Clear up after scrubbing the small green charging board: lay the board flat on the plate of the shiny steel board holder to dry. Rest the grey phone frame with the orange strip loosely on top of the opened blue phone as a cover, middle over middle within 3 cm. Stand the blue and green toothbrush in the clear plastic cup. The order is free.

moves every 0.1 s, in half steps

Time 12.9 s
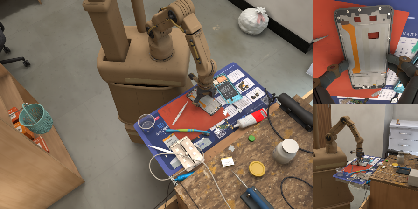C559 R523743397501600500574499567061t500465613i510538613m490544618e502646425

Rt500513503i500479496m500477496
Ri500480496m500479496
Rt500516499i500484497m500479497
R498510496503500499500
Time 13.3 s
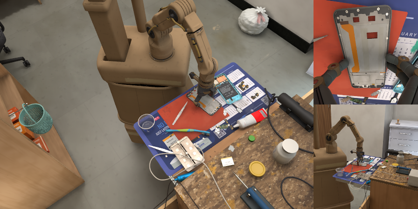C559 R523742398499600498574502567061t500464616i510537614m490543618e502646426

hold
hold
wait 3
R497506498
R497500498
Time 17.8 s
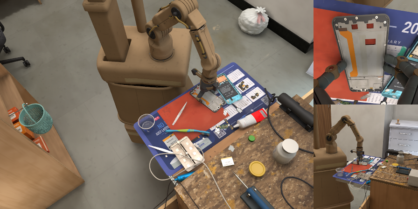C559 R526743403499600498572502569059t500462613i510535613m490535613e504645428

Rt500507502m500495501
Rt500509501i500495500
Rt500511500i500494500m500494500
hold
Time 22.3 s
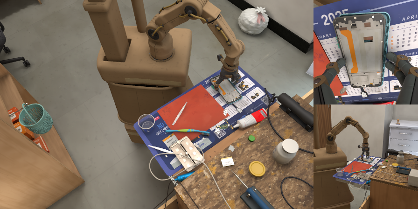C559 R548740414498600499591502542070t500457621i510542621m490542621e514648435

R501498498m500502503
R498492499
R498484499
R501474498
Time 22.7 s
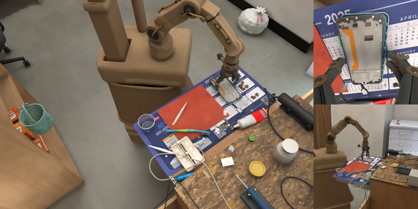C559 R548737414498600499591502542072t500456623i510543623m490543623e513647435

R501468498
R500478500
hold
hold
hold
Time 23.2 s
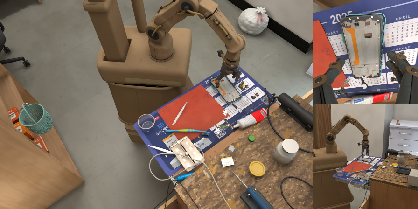C559 R548733414498600499591502542072t500456623i510543623m490543623e512645436

R497498486499514497500t500505494i500495494m500494493
R495494472500530493500t500509490i500489488m500489487
R493490464501540491500t500511487i500489487m500489488
R492488458500546490500t500510490i500490491m500490492
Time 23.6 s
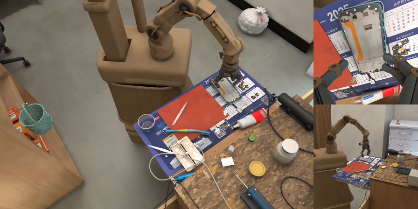C559 R547732409502600499597498524052t500465614i510532613m490532612e510645434

R491486453498554489500i500490496m500490497
R491488450499558487500t500504498m500497499
R492492448497560486500t500503500m500495500
R492494448497560486500t500505501m500497500
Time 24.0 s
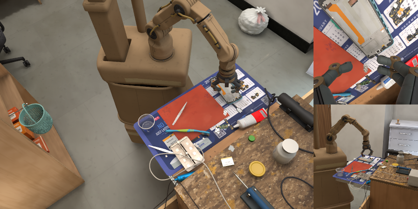C559 R545729398511599496597488481037t500473608i510523609m490524609e506644431

R490498447499560487500
R490504447499560487500t500503500
R492508448497560486500
R491510450497560486500
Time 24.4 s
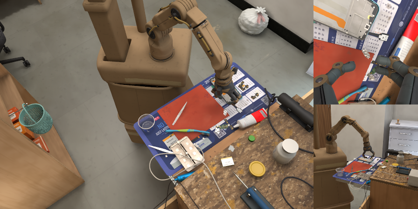C559 R543730387518598489577479439031t500477608i510522609m490522609e504646427

R491514450497560486500
R492516448497560486500
R492516451498556489500
R494514457498552489500
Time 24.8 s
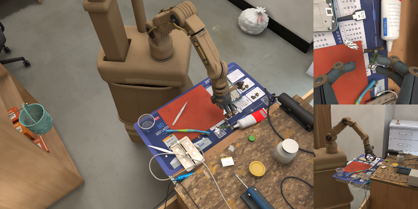C559 R541733375520596479540473413030t500477608i510522609m490522609e504649422

R493512464497544491500
R494512469498536492500
R497508476499528494500
R499506484499520497500
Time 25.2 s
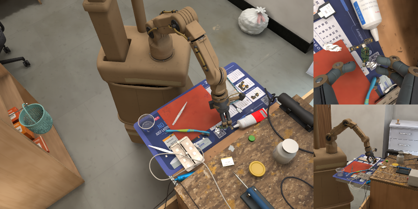C559 R540735368519594473512470405030t500477608i510522609m490522609e504651420

R500504490499510497500
hold
hold
hold
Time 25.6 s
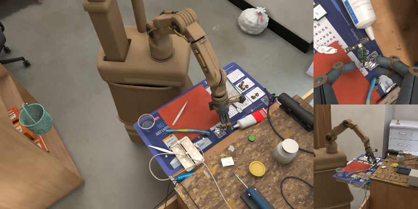C559 R540736367519594472507470405030t500477608i510522609m490522609e504652419

R501508498510500507500
R503516495521502515500
R505520493526502518500
R503520495528502519500
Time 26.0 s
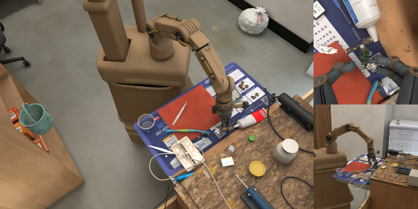C559 R540739367508599487508486401030t500477608i510522609m490522609e507659415

R503526495526502518500
R502530497523502513500
R501528498
R501522498503500502500
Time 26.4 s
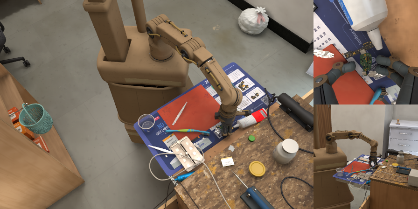C559 R540745366500600500508500400030t500477608i510522609m490522609e511675409

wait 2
R501506498
hold
Rt500501500i500497500m500497500
Rt500504500i500495500m500495500
hold
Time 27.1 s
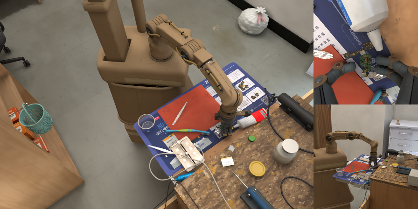C559 R540745366500600500508500400027t500478608i510520609m490520609e511677409

Rt500504501i500496501m500495501
Ri500496501m500496501
Rt500503501i500496501m500496501
Rt500503500i500495500m500495500
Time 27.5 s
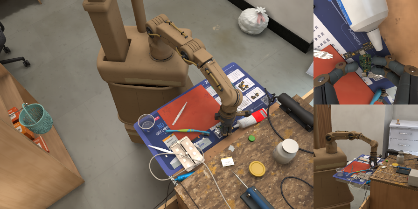C559 R540745366500600500508500400019t500482608i510516609m490515609e511677409

Rt500504500i500495500m500495500
Rt500504500i500495500m500495500
Rt500499501i500498501m500500501
Rt500501499i500499499m500499499
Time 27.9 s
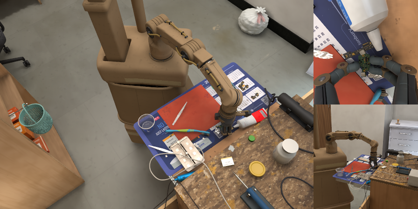C559 R540745366500600500508500400014t500483608i510512609m490512609e511677409

Rt500502498i500498498m500498498
Ri500498499m500498499
R502504501t500504499m500497499
Ri500497500m500497500
hold
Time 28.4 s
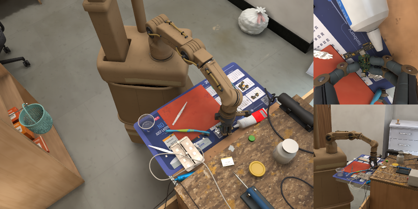C559 R540746366500600500508500400014t500484608i510513609m490512609e511677409

hold
R503500499
R503494499
R500488500
R500482500
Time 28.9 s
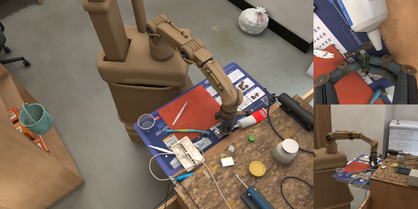C559 R540744366500600500508500400014t500484608i510512609m490512609e511676409

R500480500
R500482500
R500490500
R501496498
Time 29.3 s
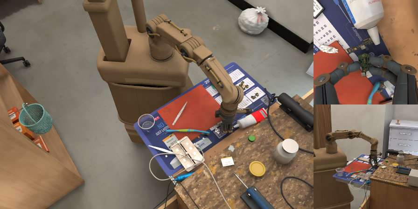C559 R540741366500600500508500400014t500484608i510512609m490512609e511674409

hold
hold
R494498498500490500500
R487496494500480500500
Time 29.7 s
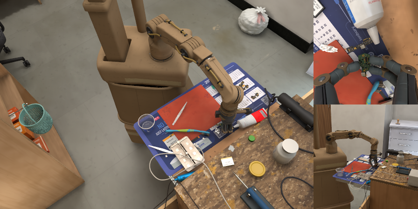C559 R540740366500600500511500401014t500484608i510512609m490512609e510674409

R481492492500472500500
R478490490500464500500
R472490488499456502500
R466490486499450502500
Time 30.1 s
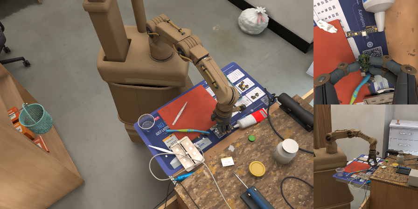C559 R535738364500600500537500407014t500484608i510512609m490512609e508671409

R467488484499446502500
R465488483499446502500
R464490482499444502500
R464494482499444502500
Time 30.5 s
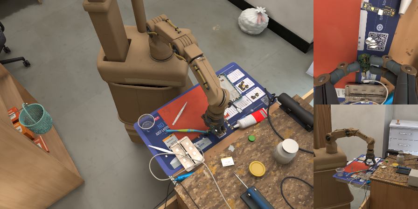C559 R527736360500600499572499430014t500484608i510512609m490512609e503669407

R465498481499444502500
R465502481499444502500
R465504481499444502500
R466504479499444502500
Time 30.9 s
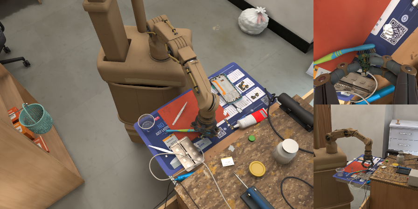C559 R519736356500600498594499467014t500484608i510512609m490512609e499669405

R466504479499444502500
R466506479499444502500
R466506479499446502500
R468506480499446502500
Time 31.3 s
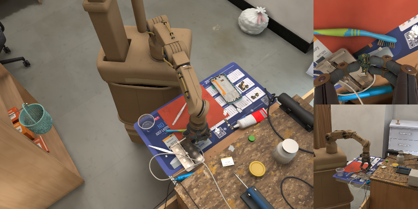C559 R511737351500600497600500508014t500484608i510512609m490512609e495672403

R472506481499452502500
R475508483499458502500
R483514486499468502500
R489520488499478502500
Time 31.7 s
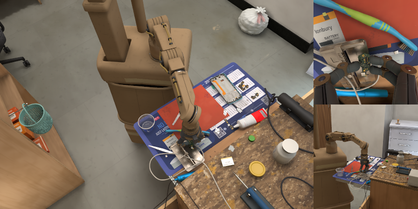C559 R505739347501600497592500539014t500484608i510512609m490512609e492677401

R495520489
R500514493500498500500
R501508498
Rt500503499i500496497m500496497
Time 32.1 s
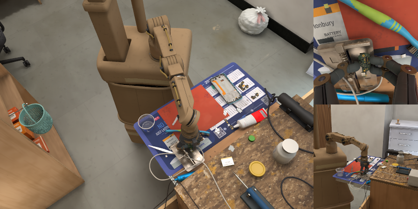C559 R504742346501600497590501544014t500484608i510513610m490512610e492684400

hold
hold
Rt500502500i500498499m500497499
R501504498t500501500i500499500m500499500
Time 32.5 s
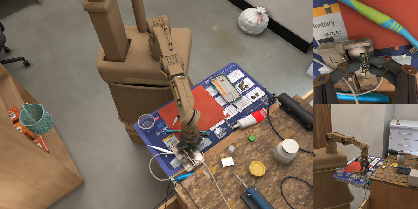C559 R504742346500600497590501544014t500484608i510512609m490512609e492684400

Rt500499500i500501501m500501501
Rt500498500i500502500m500502500
Rt500497500i500503500m500503500
Rt500496501i500503500m500503500
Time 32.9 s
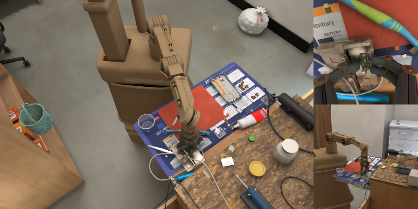C559 R504742346500600497590501544016t500484607i510514609m490513609e492684400

Rt500493502i500506500m500507500
Rt500492502m500505500
R500502500
Rt500493503
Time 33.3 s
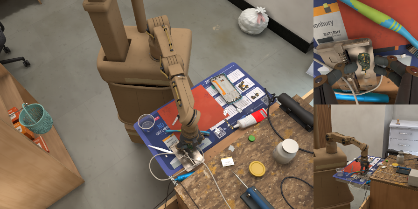C559 R505742346500600497590501544025t500480607i510519609m490519610e492684400

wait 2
Rt500495503
hold
R500502500
hold
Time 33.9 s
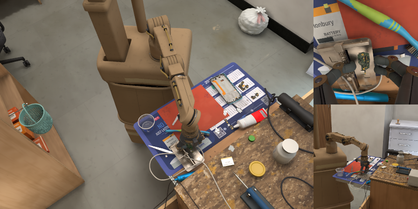C559 R505742346500600497590501544028t500478608i510520609m490519610e492684400

R500500500
R500494500
R499488502
R498480506t500499501
